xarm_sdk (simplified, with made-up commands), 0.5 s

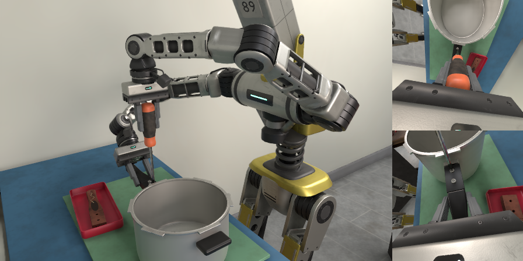R 461 -124 122, -3 74 -67, 100 3 -1, 40. L 459 -51 323, 0 0 -100, 100 -2 0, 35. Base. Camera 766 728 611, -47 -81 -35, -86 52 -3
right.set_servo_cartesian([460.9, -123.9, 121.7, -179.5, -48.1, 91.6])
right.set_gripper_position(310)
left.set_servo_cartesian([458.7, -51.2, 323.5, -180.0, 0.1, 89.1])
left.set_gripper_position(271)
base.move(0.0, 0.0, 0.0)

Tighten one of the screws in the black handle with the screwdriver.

right.set_servo_cartesian([460.8, -123.6, 121.7, -179.6, -48.1, 91.6])
right.set_gripper_position(232)
left.set_servo_cartesian([459.1, -51.7, 316.1, -179.6, 0.1, 70.3])
left.set_gripper_position(194)
